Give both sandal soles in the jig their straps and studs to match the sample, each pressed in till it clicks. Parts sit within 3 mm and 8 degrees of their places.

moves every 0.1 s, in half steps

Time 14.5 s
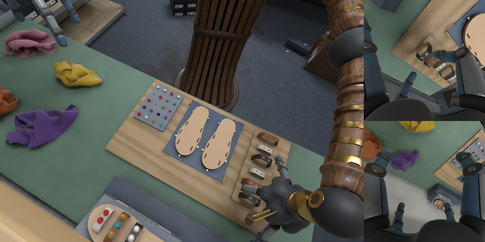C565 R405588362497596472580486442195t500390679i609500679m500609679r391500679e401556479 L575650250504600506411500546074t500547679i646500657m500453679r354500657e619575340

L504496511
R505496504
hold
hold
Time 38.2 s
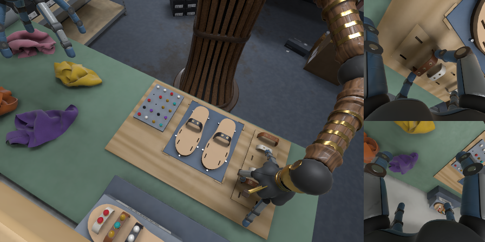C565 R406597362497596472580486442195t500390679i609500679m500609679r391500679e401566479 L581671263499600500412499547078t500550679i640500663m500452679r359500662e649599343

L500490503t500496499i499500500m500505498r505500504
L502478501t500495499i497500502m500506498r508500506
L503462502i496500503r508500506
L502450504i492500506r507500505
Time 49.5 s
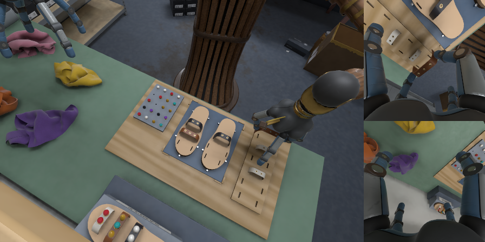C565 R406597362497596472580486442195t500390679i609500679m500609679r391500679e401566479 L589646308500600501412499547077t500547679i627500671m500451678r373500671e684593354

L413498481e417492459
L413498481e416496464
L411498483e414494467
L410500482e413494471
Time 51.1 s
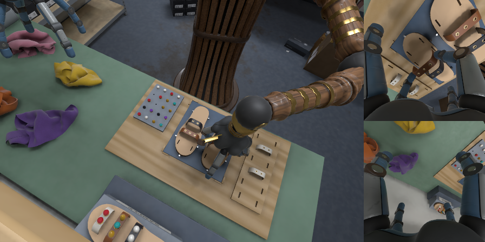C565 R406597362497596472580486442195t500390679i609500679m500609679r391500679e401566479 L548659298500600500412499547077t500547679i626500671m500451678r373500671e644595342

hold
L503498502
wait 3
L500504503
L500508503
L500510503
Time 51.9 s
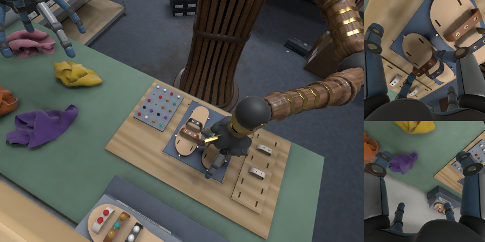C565 R406597362497596472580486442195t500390679i609500679m500609679r391500679e401566479 L548660299499600500412499547077t500547679i626500671m500451678r373500671e644595342

L502508501
L502508501500500503500
L502510501
L503510502
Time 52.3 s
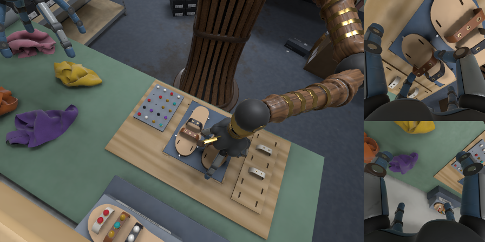C565 R406597362497596472580486442195t500390679i609500679m500609679r391500679e401566479 L548663298498600500412498547077t500547679i626500671m500451678r373500671e644597342

L502508504
L500506503
L502506501
L502508501
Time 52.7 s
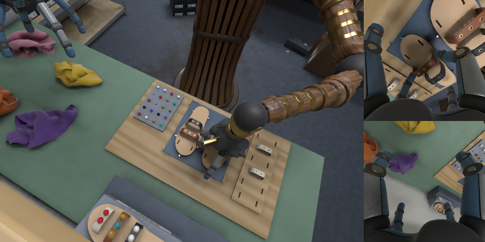C565 R406597362497596472580486442195t500390679i609500679m500609679r391500679e401566479 L547665299498600501412498547077t500547679i626500671m500451678r373500671e644598342

L503508502
L503508502
L503506502
L502506501
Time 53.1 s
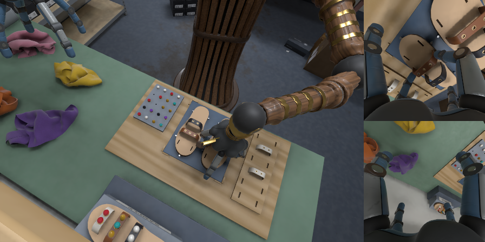C565 R406597362497596472580486442195t500390679i609500679m500609679r391500679e401566479 L548667299498600501412498547077t500547679i626500671m500451678r373500671e644600343

L502506501
L502504501
L503504502
hold
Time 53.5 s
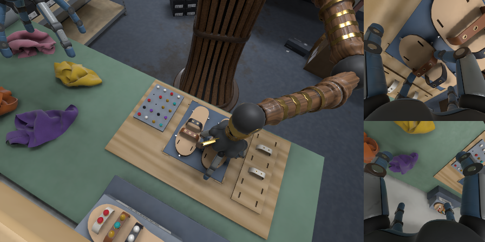C565 R406597362497596472580486442195t500390679i609500679m500609679r391500679e401566479 L548668299498600500412498547077t500547679i626500671m500451678r373500671e644600343

hold
L503500502t500498500m500503500
L503498502t500499500m500500501
L502496501t500501500m500499500
L502496501t500502500m500498500
L503490502m500498499
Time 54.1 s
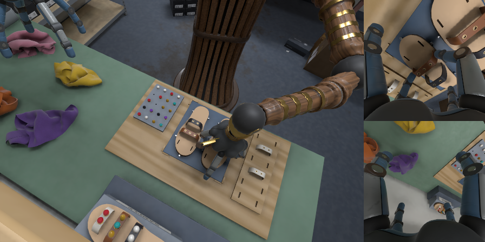C565 R406597362497596472580486442195t500390679i609500679m500609679r391500679e401566479 L548667298498600500412498547080t500549679i626500671m500450679r373500671e644600343

L503482502t500496500i520500486m500499500r481500486e495486496
L502470501t500496499i518500487m500504500r482500487e492478494
L502462501t500495498i508500494m500507499r491500494
L504468501t500498500i506500495m500503501r494500495
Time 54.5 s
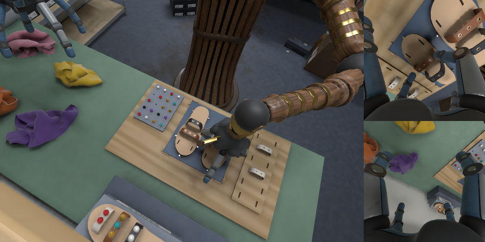C565 R406597362497596472580486442195t500390679i609500679m500609679r391500679e401566479 L548662299498600500412499547074t500545678i642500661m500452678r358500660e644596342

L512478497t500501500i504500497m500499500
L528488487501500498500t500498500i501500499m500503500r499500499
L546494475t500500501i501500499m500502500r498500499
L564498464504500498500t500499500i500500499m500503500r499500500e524492502
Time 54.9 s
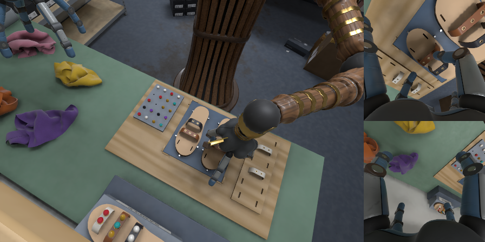C565 R406597362497596472580486442195t500390679i609500679m500609679r391500679e401566479 L553659295499600501412499547070t500544678i644500659m500454678r355500658e647595342

L578498457t500497499i495500504m500505499r505500504e533490503
L583498454502500497500t500501500i501500499m500500501r501500500e532492505
L586498453502500497500t500501501m500499501r499500499e527494504
L583500454502500497500t500502501m500498501e525492504
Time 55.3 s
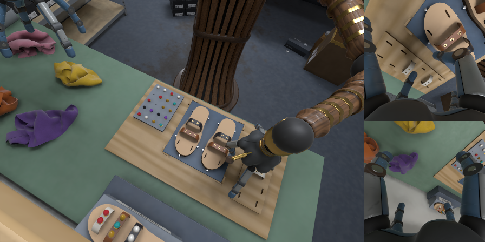C565 R406597362497596472580486442195t500390679i609500679m500609679r391500679e401566479 L571659285501600504412499547069t500544679i644500659m500456679r356500659e656593343

L580500454502500497500
L568504462502500497500
L554510471
L532518485
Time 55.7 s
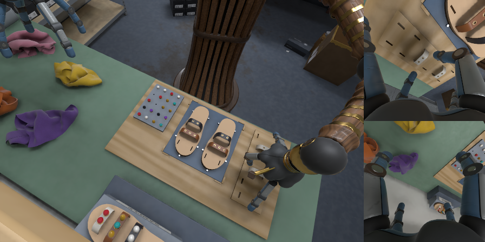C565 R406597362497596472580486442195t500390679i609500679m500609679r391500679e401566479 L586660276502600506412499547070t500545679i646500658m500455679r354500658e660593344

L518524494
L507526501
L502524501
L502516501500500500500e490502497
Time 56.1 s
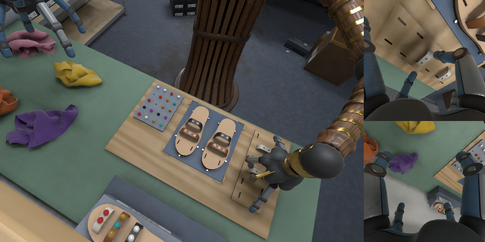C565 R406597362497596472580486442195t500390679i609500679m500609679r391500679e401566479 L588666275503600506412500547070t500545679i646500658m500455679r354500658e660596345

L502506501
hold
hold
hold
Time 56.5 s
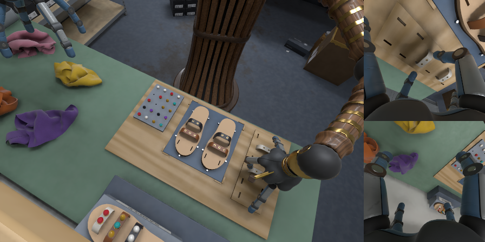C565 R406597362497596472580486442195t500390679i609500679m500609679r391500679e401566479 L588667275503600506412500547070t500545679i646500658m500455679r354500658e660595345

L502508501
L500516503
L500520503
L502522501
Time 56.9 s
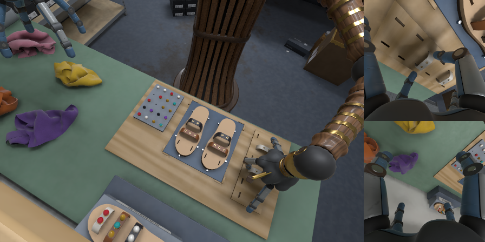C565 R406597362497596472580486442195t500390679i609500679m500609679r391500679e401566479 L587671275503600506412500547070t500545679i646500658m500455679r354500658e660597345

L502518501
L502514501t500497500m500503500
Lt500495500m500506500
L502502504t500495500
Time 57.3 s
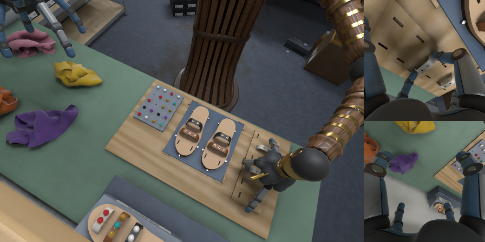C565 R406597362497596472580486442195t500390679i609500679m500609679r391500679e401566479 L587673275503600506412500547063t500541679i646500658m500459679r354500658e659599345

Lt500495500m500506500
L502500501t500495500m500506500
L502500501500498500500t500498500m500501500
Lt500498499i498500502m500504498r502500502
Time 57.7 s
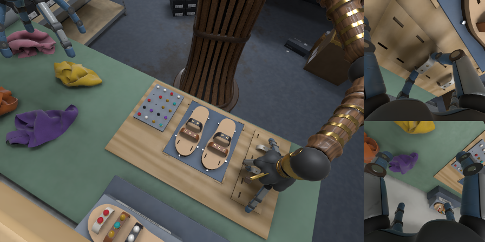C565 R406597362497596472580486442195t500390679i609500679m500609679r391500679e401566479 L587674275503600506411500546058t500538679i646500658m500461680r354500658e659599345

L502500501500500500500i495500504r505500504
Li494500505
L503496502i494500505
L503488502m500503499r504500503
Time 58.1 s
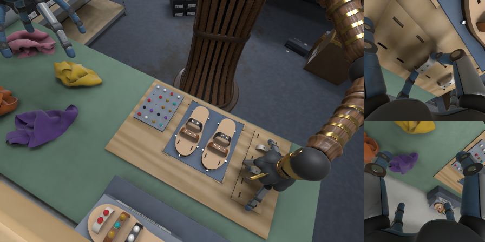C565 R406597362497596472580486442195t500390679i609500679m500609679r391500679e401566479 L588673275503600506411500547057t500539679i639500663m500462679r359500662e659599345

L502476501
L502458501e495476493
L500444503i498500501e498466493
L499438504
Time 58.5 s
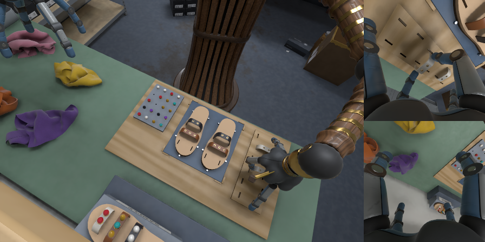C565 R406597362497596472580486442195t500390679i609500679m500609679r391500679e401566479 L587663275503600506411500546057t500539679i637500665m500462679r362500664e660594345

L492440507
L473456512
L451472520
L428488529e450494488
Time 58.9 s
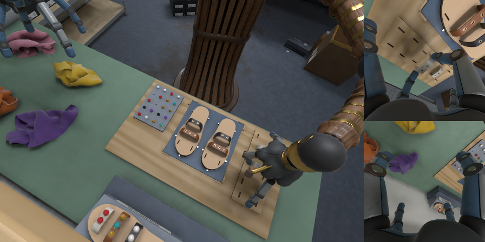C565 R406597362497596472580486442195t500390679i609500679m500609679r391500679e401566479 L579655278503600506411500546057t500539679i636500665m500462679r362500664e657590343

L416496535e442494487
L408498539e435500489
L405498539e432504492
L403498538e428500494
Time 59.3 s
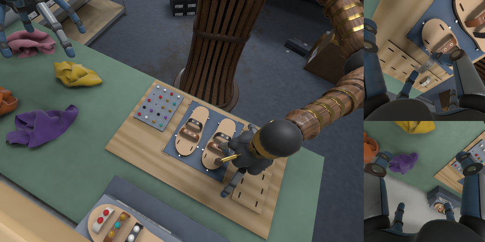C565 R406597362497596472580486442195t500390679i609500679m500609679r391500679e401566479 L558655286503600506411500546057t500539679i636500665m500462679r362500664e644590341

L405500539
L405498539
L405498539
L404498541e418496503
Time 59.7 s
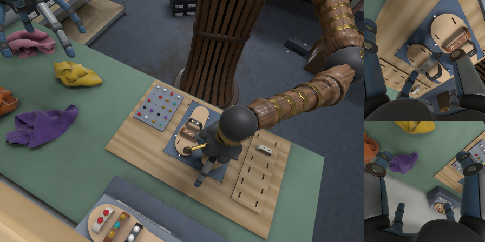C565 R406597362497596472580486442195t500390679i609500679m500609679r391500679e401566479 L536655295503600507411500546057t500539679i636500665m500462679r362500664e628590340

L406498540e418494506
L413498535e418496509
L424500531e429498512
L446504523e447502512
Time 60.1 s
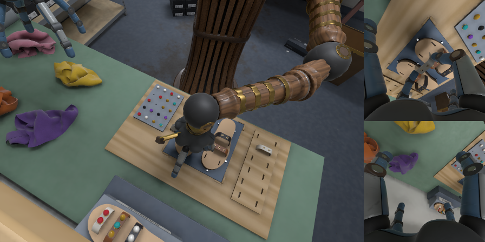C565 R405597362497596472580486442195t500390679i609500679m500609679r391500679e401566479 L519655301503600507411500547057t500539679i636500665m500462679r362500664e611589342

L468510515e464508510
L485516509e481512508
L496518505e491508505
L502518501
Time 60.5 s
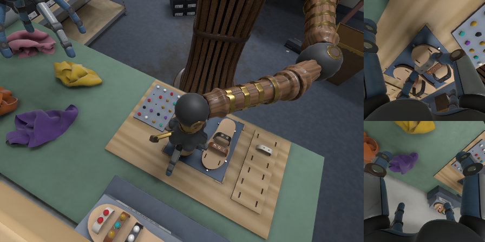C565 R406597362497596472580486442195t500390679i609500679m500609679r391500679e401566479 L514659303503600506411500546057t500539679i636500665m500462679r362500664e607590343

L502516501
L502510504
L503502502499500502500
hold
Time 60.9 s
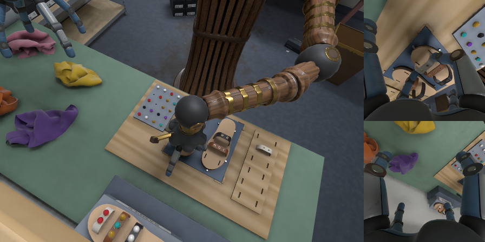C565 R406597362497596472580486442195t500390679i609500679m500609679r391500679e401566479 L514662303503600506411500546057t500539679i636500665m500462679r362500664e607592343

hold
hold
L503502502
L503506502502500501500
L504508501
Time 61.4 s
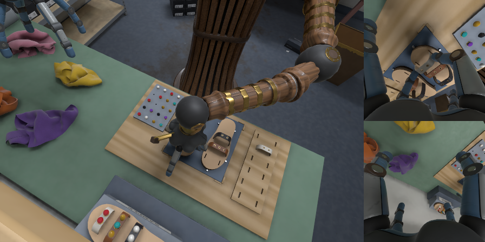C565 R406597362497596472580486442195t500390679i609500679m500609679r391500679e401566479 L514662303502600506411499547057t500539679i636500665m500462679r362500664e607593343

L504508501
L504510501
L503510502
L502508501
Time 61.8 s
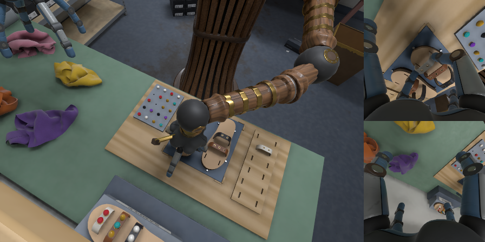C565 R406597362497596472580486442195t500390679i609500679m500609679r391500679e401566479 L514665303502600507411499546057t500539679i636500665m500462679r362500664e607594344

L502508501
L503508502
L503506502
L502506501
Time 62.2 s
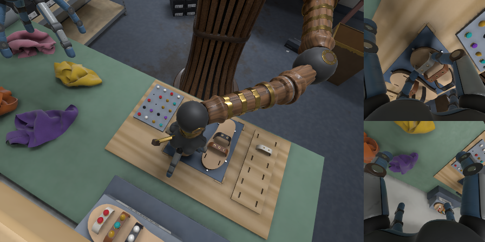C565 R406597362497596472580486442195t500390679i609500679m500609679r391500679e401566479 L514667303502600507411499546057t500539679i636500665m500462679r362500664e607595344

L503508502
L503508502
L502506501
L502508501
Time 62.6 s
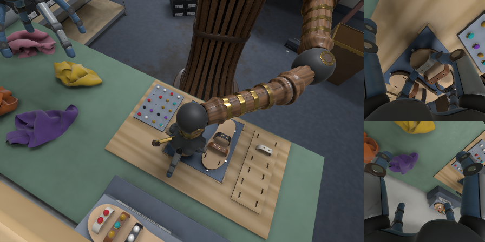C565 R406597362497596472580486442195t500390679i609500679m500609679r391500679e401566479 L514669303502600507411499546057t500539679i636500665m500462679r362500664e607596344

L503508502
L503504502
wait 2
L503500502m501502500r501500501
L503498502t500499500m500501500
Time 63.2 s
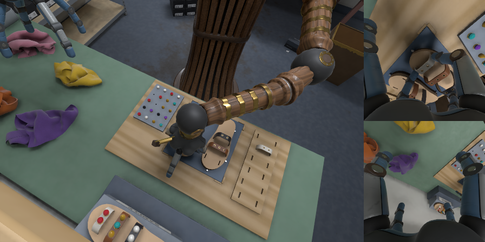C565 R406597362497596472580486442195t500390679i609500679m500609679r391500679e401566479 L514670303502600507411499547057t500539679i636500665m500462679r363500665e607597344

Lt500501500m499500500r499500500
L504496501m500499500r500500499
L503488502t500502500m500498500
L502476501t500502500m500497500
L502460501t500504500i502500499m500495500r497500498e494476498
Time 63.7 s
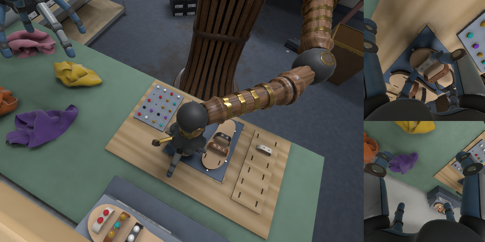C565 R406597362497596472580486442195t500390679i609500679m500609679r391500679e401566479 L514667303502600507411499546061t500541679i636500665m500460679r363500664e607596344

L503446502i506500496m500495500r495500497e494468495
L506442502i507500495r495500496e500472497
L514450501i506500495r495500496e505478497
L536466500r496500496e523488493
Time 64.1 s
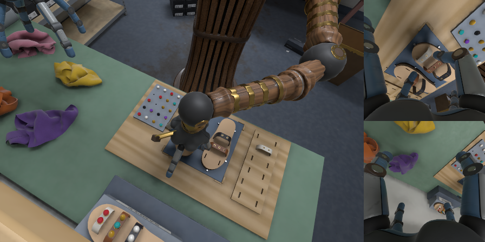C565 R406597362497596472580486442195t500390679i609500679m500609679r391500679e401566479 L515656303502600506411499547069t500544679i643500660m500456679r358500660e609589342

L557484499i502500498e543498491
L581494498i502500498r498500499e569506491
L599498497e585512493
L608498496e589514497
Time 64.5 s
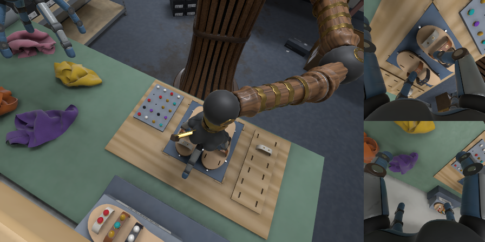C565 R406597362497596472580486442195t500390679i609500679m500609679r391500679e401566479 L532654302502600506412499547069t500544679i646500658m500455679r354500657e626590340

L609498498e593510502
L609500498e587510506
L609500498e587508510
L609500498e584506513
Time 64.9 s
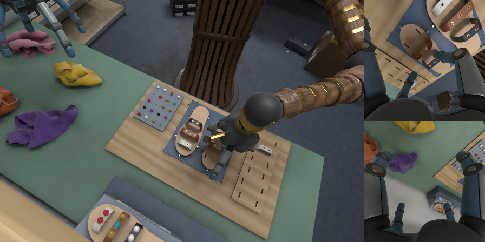C565 R406597362497596472580486442195t500390679i609500679m500609679r391500679e401566479 L555654301501600506412499547069t500544679i646500657m500455679r354500658e649592342

L609498498e579508517
L609498498501500498500e578508521
L609500498e578502524
L608502496501500498500e574500526
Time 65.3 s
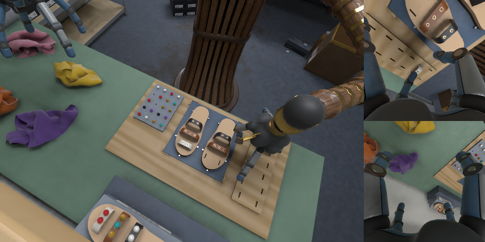C565 R406597362497596472580486442195t500390679i609500679m500609679r391500679e401566479 L579654301502600506412499547069t500544679i646500657m500455679r354500658e669594347

L602502497e566502527
L584510498
L565522498
L541534500500500497500
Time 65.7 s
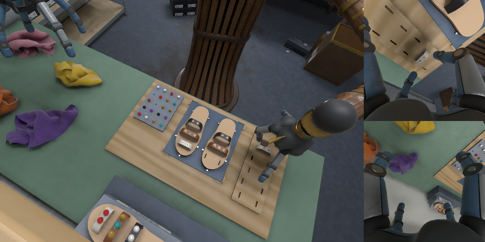C565 R406597362497596472580486442195t500390679i609500679m500609679r391500679e401566479 L598657300502600506412499547070t500544679i646500657m500455679r354500658e683596354

L520540501
L509540502
L503532502e494514501
L502520501e496504499
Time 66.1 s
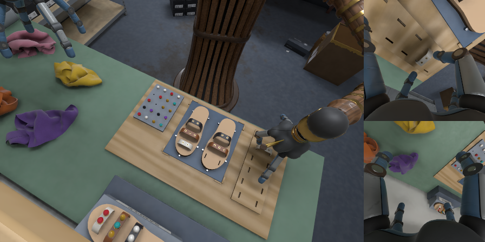C565 R406597362497596472580486442195t500390679i609500679m500609679r391500679e401566479 L601665300503600506412500547070t500544679i646500657m500455679r354500658e684600355

L502510501
hold
hold
hold
L502506501
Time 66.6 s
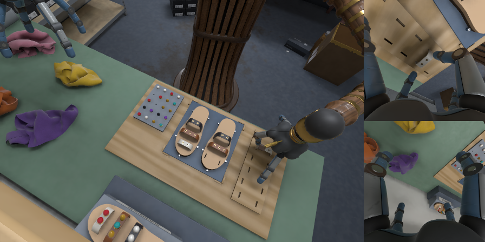C565 R406597362497596472580486442195t500390679i609500679m500609679r391500679e401566479 L601667300503600506412500547070t500544679i646500657m500455679r354500658e684600356

L500516503
L500522503
L502522501
L502518501
